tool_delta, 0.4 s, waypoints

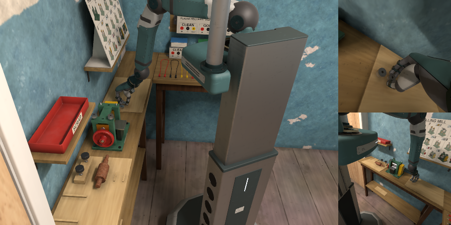R -220 865 1301, 2 100 5, -90 0 44, 17, tips 15 30 124, 23 62 125, 6 62 125. Base. Camera 890, 1 58 81, 100 -2 0

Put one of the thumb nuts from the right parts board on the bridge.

R517486460500500500486t502518494i498490497m499492497 B500500500
